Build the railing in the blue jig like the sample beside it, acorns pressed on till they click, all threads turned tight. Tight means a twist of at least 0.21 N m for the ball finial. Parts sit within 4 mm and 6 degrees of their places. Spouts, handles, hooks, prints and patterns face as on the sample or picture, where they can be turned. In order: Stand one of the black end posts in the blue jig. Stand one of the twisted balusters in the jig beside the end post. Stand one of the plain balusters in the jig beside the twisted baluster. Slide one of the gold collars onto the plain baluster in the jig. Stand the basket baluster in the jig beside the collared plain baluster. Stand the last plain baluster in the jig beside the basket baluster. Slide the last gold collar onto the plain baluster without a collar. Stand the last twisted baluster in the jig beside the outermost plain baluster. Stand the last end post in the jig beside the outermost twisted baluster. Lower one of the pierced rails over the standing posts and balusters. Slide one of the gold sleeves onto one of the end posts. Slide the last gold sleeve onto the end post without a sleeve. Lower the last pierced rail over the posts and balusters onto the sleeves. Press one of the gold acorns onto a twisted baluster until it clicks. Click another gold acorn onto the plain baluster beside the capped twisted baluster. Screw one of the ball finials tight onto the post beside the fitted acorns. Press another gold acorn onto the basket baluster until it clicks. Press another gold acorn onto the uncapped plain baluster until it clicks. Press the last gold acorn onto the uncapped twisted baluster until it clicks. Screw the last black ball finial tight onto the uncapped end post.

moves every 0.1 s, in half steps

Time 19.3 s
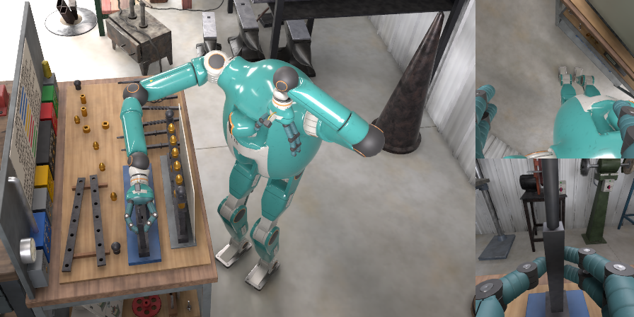C547 R448860506513531406401500487013t500485644i512515646m488515646e430831635 L552793546500600500423500564126t500575645i512426647m488426647e614769523

Rt500498500i500502500m500502500
Rt500497500i500503500m500503500
hold
Ri500502500m500502500
Ri500502500
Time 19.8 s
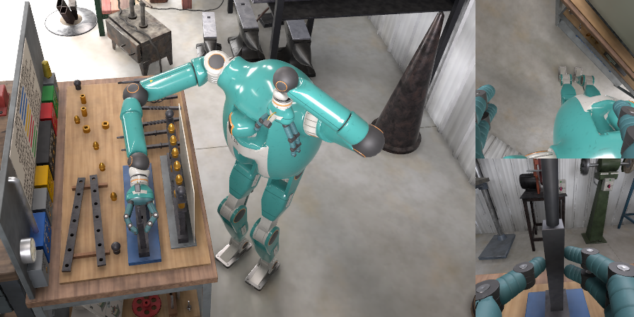C547 R448860506513531406401500487020t500482644i512518646m488518646e430831635 L552793546500600500423500564126t500575645i512426647m488426647e614769523

Rt500498500i500502500m500502500
R500498500t500497501i500502500m500502500
Ri500502500
Rt500498501m500502500
hold
Rt500499500
hold
R500498502t500495500i500504500m500504500
R500498506t500487500i500513500m500512500
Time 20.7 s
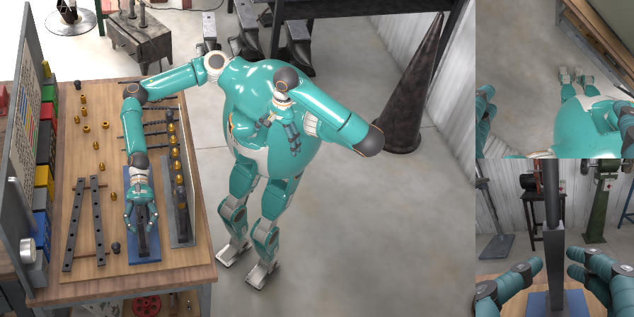C547 R448860506513531406401500487027t500477645i512521646m488522646e430831635 L552793546500600500423500564126t500575645i512426647m488426647e614769523

R499496514
R496492528502502498500
R493488542504504496500m500504500
R488488561508508495500i500501500
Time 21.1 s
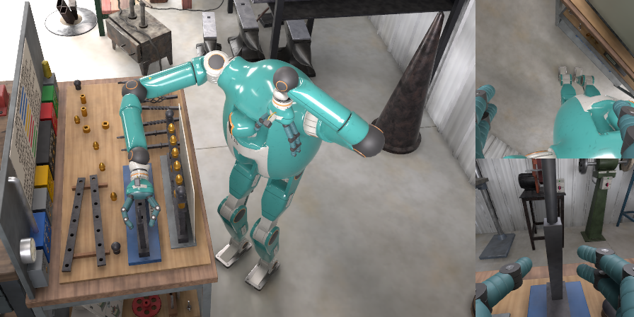C547 R447859512512533406401502488050t500466645i512533646m488533646e428831640 L552793546500600500423500564126t500575645i512426647m488426647e614769523

R484486577513512491500e481482569
R479488591519518487500e481470575
R477488595523522484500e484462577
R477490599523522484500e491454576
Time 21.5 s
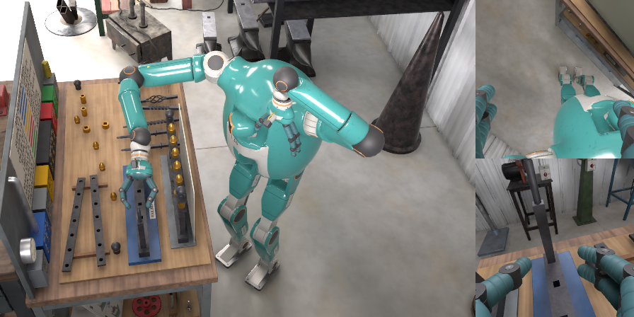C547 R443857531503544410401511502051t500465645i512533646m488533646e424826656 L552793546500600500423500564126t500575645i512426647m488426647e614770523

R477486599523522484500
R477490601525524482500
R477492599525522482500
R475490598525522482500
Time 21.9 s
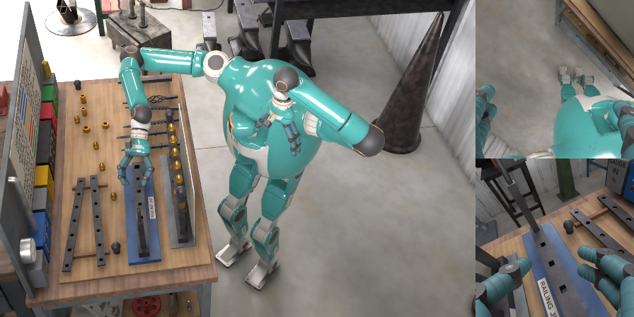C547 R438855551496558419404520520051t500465645i512533646m488533646e424815673 L552793546500600500423500564126t500575645i512426647m488426647e614769523

R477490599525522482500
R477490601525522484500
R479492599527522484500
R485498597527522482500
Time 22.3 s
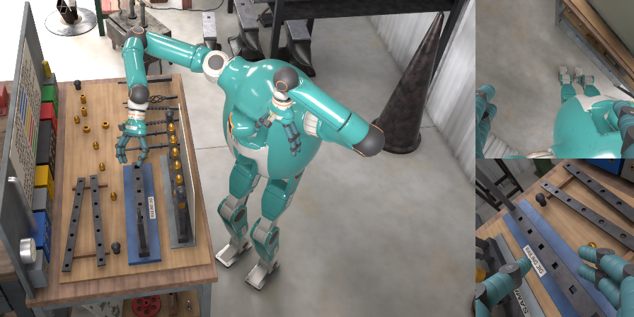C547 R432853576491575435414527543051t500465645i512533646m488533646e428804688 L552793546500600500423500564126t500575645i512426647m488426647e614769523

R491504598525524482500
R499514598525524484500
R507520597525522484500
R513526597525522482500
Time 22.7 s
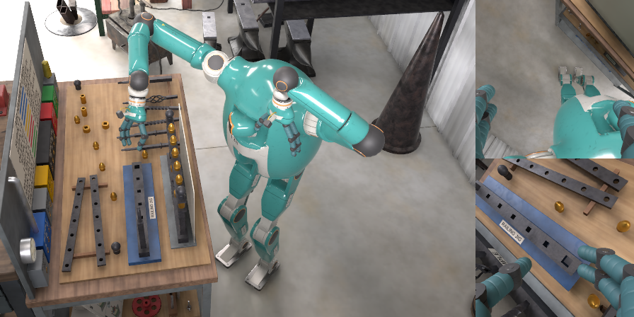C547 R432856598491587452426527562051t500465645i512533646m488533646e435796701 L552793546500600500423500564126t500575645i512426647m488426647e614769523

R515528597525522482500
R513528595525524484500
R513528595527524484500
R515528597527522482500
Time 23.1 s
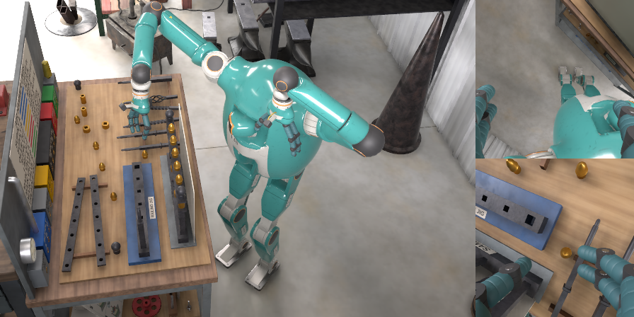C547 R435862620496595471442522579051t500465645i512533646m488533646e444790710 L552793546500600500423500564126t500575645i512426647m488426647e614769523

R515528597525522482500
R515528597525522484500e536482531
R515528597525522484500
R513528595525524482500
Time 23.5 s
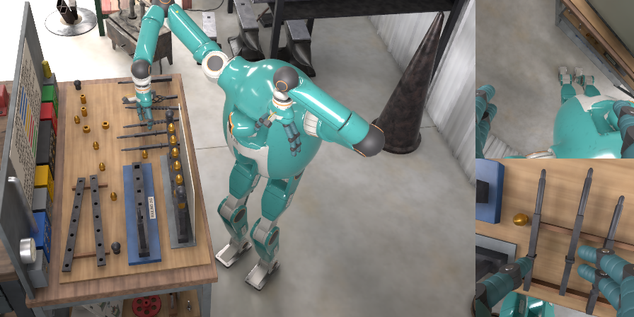C547 R438868639504599487457514589051t500465645i512533646m488533646e452785716 L552793546500600500423500564126t500575645i512426647m488426647e614769523

R511532591525522484500
R510530577521518487500
R508528559517514489500
R506522534
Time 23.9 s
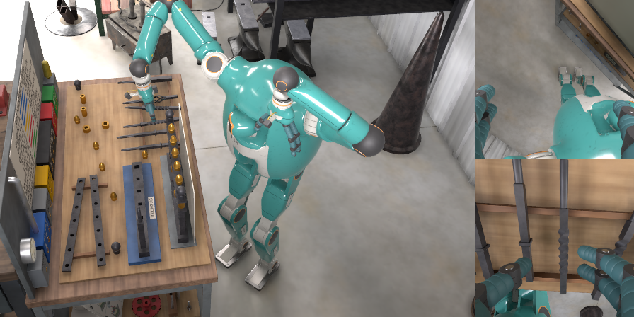C547 R441875659516599503474502596051t500465645i512533646m488533646e456782718 L552793546500600500423500564126t500575645i512426647m488426647e614769523

R503516516504502498500
R500508506
hold
R500500500500500500500
hold
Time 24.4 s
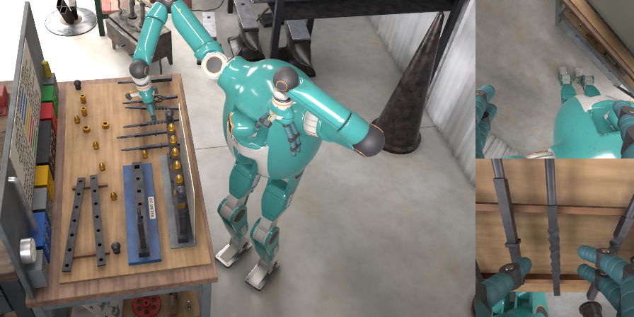C547 R442877661517599504475500597051t500465645i512533646m488533646e456782718 L552793546500600500423500564126t500575645i512426647m488426647e614769523

R500504500t500504500i500496500m500496500
R502524500t500512500i500488500m500488500
R506544500t500512500
R506550500t500512500i500488500m500488500
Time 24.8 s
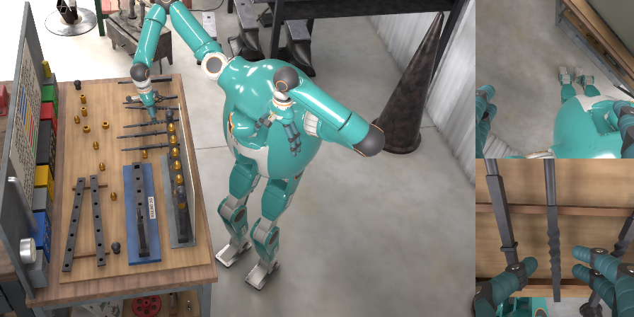C547 R442882661517599504475500597034t500474646i512525647m488525646e454783717 L552793546500600500423500564126t500575645i512426647m488426647e614769523

R502544500t500512500i500488500m500488500
R500530500t500503500i500498500m500498500
R500518500t500512495i500491497m500491497
Rt500503500i500497500m500497500
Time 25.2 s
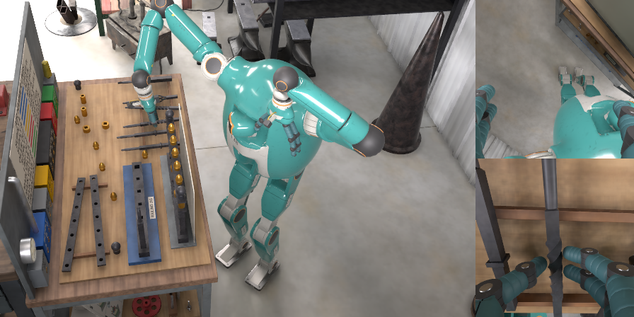C547 R443889661517598504475500597015t500484645i512517646m488516646e450786715 L552793546500600500423500564126t500575645i512426647m488426647e614769523

Rt500503501i500496501m500496501
Rt500507497i500495498m500494498
Rt500525486i500481491m500481491
Rt500535475i500472484m500472484
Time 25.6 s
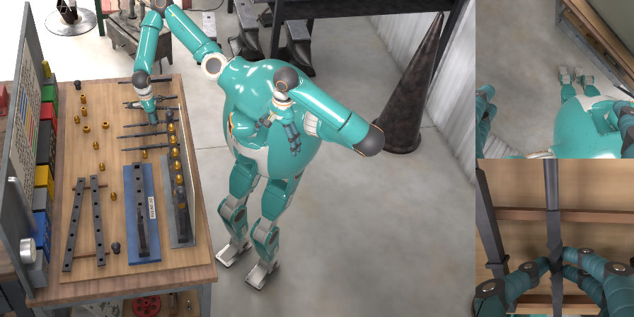C547 R442890661517598504475500597010t500486645i512514646m488514646e450786715 L552793546500600500423500564126t500575645i512426647m488426647e614769523

Rt500531479i500475487m500475486
Rt500532480i500474487m500473486
R500496500t500532478i500471484m500470483
R500490500t500533477i500468482m500468482
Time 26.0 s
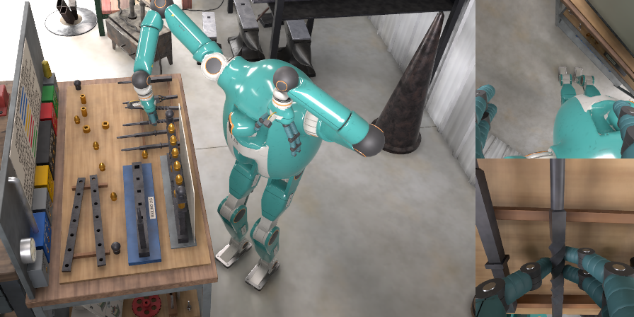C547 R443890661517598504475500597007t500490642i512514646m488514646e450786715 L552793546500600500423500564126t500575645i512426647m488426647e614769523

R500478500
R500460500
R500446500
R500444500
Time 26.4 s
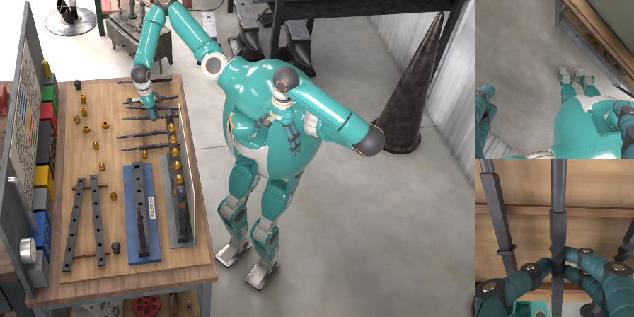C547 R442882661516599504475500597006t500490642i512513646m488514646e454782717 L552793546500600500423500564126t500575645i512426647m488426647e614769523

R500452498t500532479i500469482e523492514
R500472498
R500492500
hold
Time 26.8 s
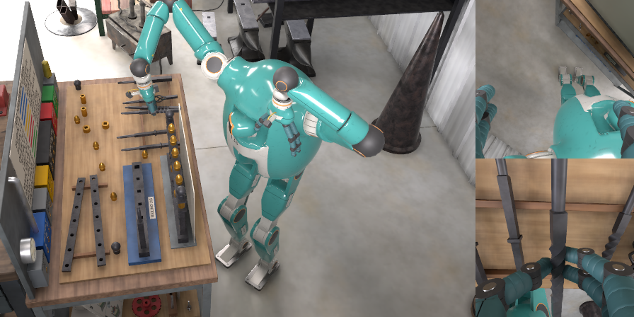C547 R442875661517599504475500597006t500490642i512513646m488514646e458781719 L552793546500600500423500564126t500575645i512426647m488426647e614769523

hold
R500514498502498496500
R502530498503494492500
R502536498503494492500
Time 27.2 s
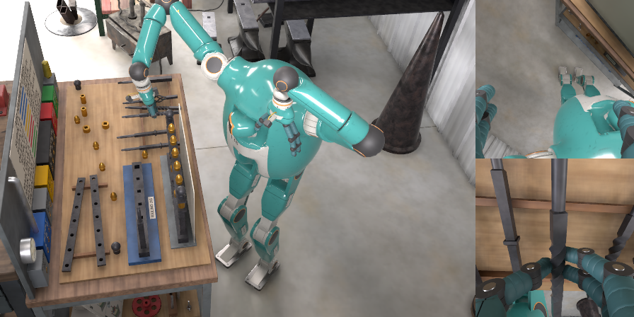C547 R443880661520598506472500596006t500490642i512513646m488514646e454783717 L552793546500600500423500564126t500575645i512426647m488426647e614769523

R500534498501494492500
R500534498
R500532498
R500526500t500531480
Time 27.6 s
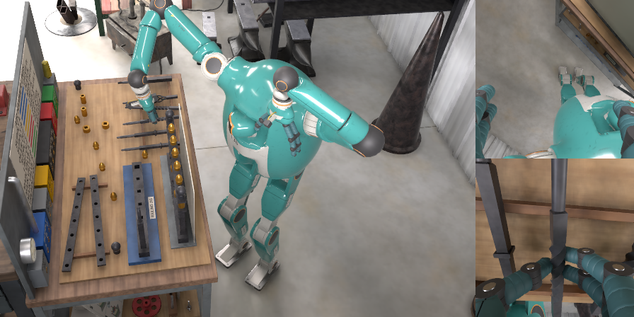C547 R443887660523597506470501595006t500490642i512513646m488514646e449787715 L552793546500600500423500564126t500575645i512426647m488426647e614769523

R500520500
R500512500
R500506500
hold
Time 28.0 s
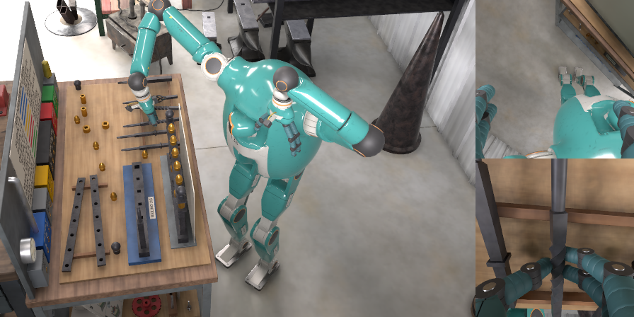C547 R443890660523597506470501595006t500490642i512513646m488514646e448788714 L552793546500600500423500564126t500575645i512426647m488426647e614769523

hold
hold
R500500500t500517492i500483492m500482492
Rt500499500i500499500m500499500
Rt500499500i500501500m500501500
